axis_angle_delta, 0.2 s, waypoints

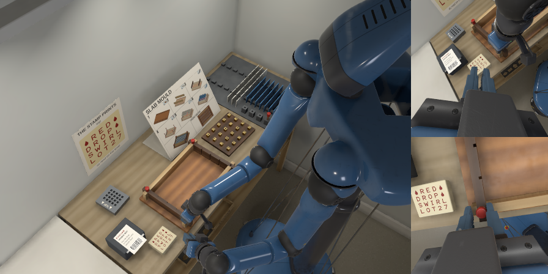R 505 62 82, 26 -17 -95, -57 -82 -1, 27. L 488 222 242, 44 -65 -62, -88 -18 -45, 10. Base. Camera 436 804 1580, 0 -62 -79, -100 -2 2

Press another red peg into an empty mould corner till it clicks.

right position: -0.2 -0.3 0.4; rotation: 0.13 -0.99 0.00 0.7; gripper: 2.8
left position: 0.0 0.0 0.0
base: 0.0 0.0 0.0
